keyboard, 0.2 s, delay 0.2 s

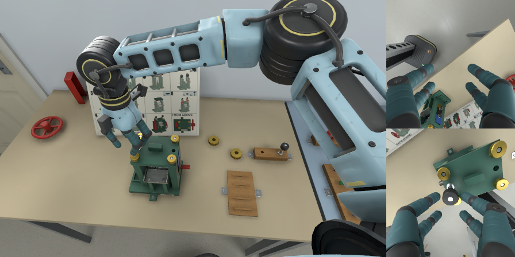R -162 406 277, -4 100 -8, 89 0 -45, 33, tips 19 -24 131, 19 25 131, -19 24 131, -19 -24 131. L -459 358 85, 1 100 0, -72 1 70, 56, tips 19 36 131, 19 -36 131, -19 -36 131, -19 36 131. Base. Camera 1486, 0 78 62, 100 0 0

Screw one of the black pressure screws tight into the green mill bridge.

R> d8 w4 q25 x1
